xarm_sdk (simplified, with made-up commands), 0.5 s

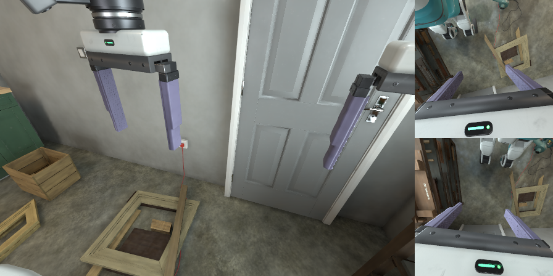R 427 -103 392, 0 0 -100, 0 100 0, 128. L 341 279 401, 0 0 -100, 0 100 0, 128. Base. Head 28 33. Camera 148 43 568, 74 39 -54, 47 -88 0
right.set_servo_cartesian([427.4, -102.5, 391.5, -179.9, 0.1, 180.0])
right.set_gripper_position(850)
left.set_servo_cartesian([341.3, 278.8, 401.2, -179.9, 0.2, -179.9])
left.set_gripper_position(850)
base.move(0.0, 0.0, 0.0)
head.move(27.8, 32.7)

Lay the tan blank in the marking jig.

right.set_servo_cartesian([427.7, -104.4, 390.7, -180.0, 0.0, 180.0])
left.set_servo_cartesian([342.3, 277.3, 400.8, -180.0, 0.0, -179.9])
base.move(110.7, -8.7, -9.4)
